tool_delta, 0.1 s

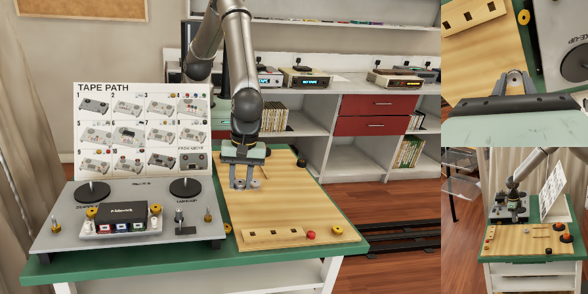R 76 439 651, 0 100 -1, -100 0 5, 32. Base. Camera 509, 2 45 89, 100 -5 0

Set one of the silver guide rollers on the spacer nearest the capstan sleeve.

R523513465500499503490 B500500500
